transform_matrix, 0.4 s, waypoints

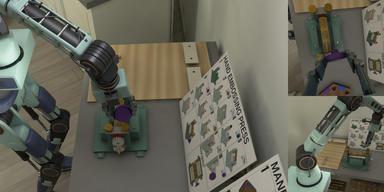R 491 -310 214, 13 17 -98, 98 12 15, 56. Base. Camera 575 -966 1046, -1 65 -76, 100 -2 -3
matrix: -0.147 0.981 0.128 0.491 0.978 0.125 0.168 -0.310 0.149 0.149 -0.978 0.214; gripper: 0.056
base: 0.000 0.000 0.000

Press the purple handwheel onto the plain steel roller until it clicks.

matrix: -0.056 0.997 0.044 0.472 0.924 0.035 0.381 -0.385 0.379 0.062 -0.923 0.177; gripper: 0.046
